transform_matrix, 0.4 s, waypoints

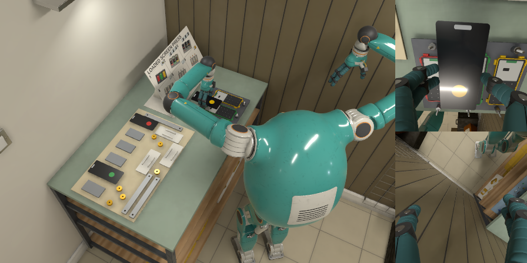R 267 -350 1153, 0 0 -100, 0 100 0, 126, tips 0 -75 146, 12 74 147, -12 74 147. L 518 220 905, -1 0 -100, 75 -67 -1, 64, tips 0 39 145, 12 -42 146, -12 -42 147. Base. Camera -711 571 2262, 60 -15 -79, -23 -97 0
right matrix: -1.000 0.000 0.001 0.267 0.000 1.000 -0.002 -0.350 -0.001 -0.002 -1.000 1.153; gripper: 0.126; thumb: 0.000 -0.075 0.146; index: 0.012 0.074 0.147; middle: -0.012 0.074 0.147
left matrix: 0.666 0.746 -0.014 0.518 0.746 -0.666 -0.004 0.220 -0.012 -0.008 -1.000 0.905; gripper: 0.064; thumb: 0.000 0.039 0.145; index: 0.012 -0.042 0.146; middle: -0.012 -0.042 0.147
base: 0.000 0.000 0.000

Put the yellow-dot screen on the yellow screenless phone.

right matrix: -1.000 0.000 0.000 0.267 0.000 1.000 -0.001 -0.350 0.000 -0.001 -1.000 1.153
left matrix: 0.660 0.751 -0.006 0.569 0.751 -0.660 -0.003 0.131 -0.006 -0.002 -1.000 0.883; gripper: 0.050; thumb: 0.000 0.034 0.145; index: 0.012 -0.037 0.146; middle: -0.012 -0.038 0.146
